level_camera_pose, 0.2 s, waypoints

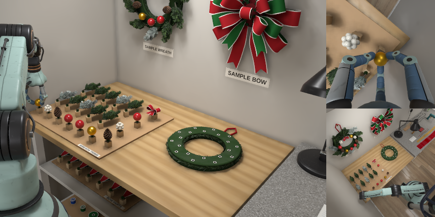R -543 623 1335, -2 100 6, -81 -5 58, 28, tips 0 -22 146, 19 11 146, -19 11 146. Base. Camera 690, 1 43 90, 100 -3 0
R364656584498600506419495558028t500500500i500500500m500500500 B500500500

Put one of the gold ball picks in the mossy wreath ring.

R366647583498600505420495559013t500521490i475484484m524486485
